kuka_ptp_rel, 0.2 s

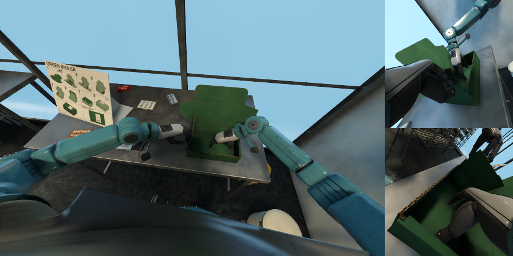R joints 42 23 -53 79 73 -65 -62, 449 -64 16, 8 2 -100, -7 100 1, 52, tips 14 -3 125, 21 95 125, 4 33 71. L joints 25 54 -49 124 51 -35 5, 384 107 117, 14 -32 -94, -59 73 -34, 7, tips 17 -41 120, 20 -59 122, 4 -66 123. Torso joints 408. Base. Head 11 53. Camera 110 15 596, 59 11 -80, 19 -98 0

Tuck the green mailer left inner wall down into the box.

R: PTP_REL {A1 0.01, A2 -0.01, A3 0.01, A4 -0.08, A5 0.03, A6 0.00, A7 -0.06}
R: GRIP(35.9)
R: SET_thumb({thumb_x 0.6, thumb_y 1.3, thumb_z -0.2})
R: SET_index({index_x 0.4, index_y -1.3, index_z 0.2})
L: PTP_REL {A1 7.74, A2 0.31, A3 -9.48, A4 -7.07, A5 20.14, A6 8.37, A7 -24.15}
L: GRIP(0.0)
L: SET_thumb({thumb_x -1.6, thumb_y 13.9, thumb_z 5.8})
L: SET_index({index_x 0.8, index_y -7.5, index_z 3.0})
L: SET_middle({middle_x 0.0, middle_y -2.6, middle_z 2.0})
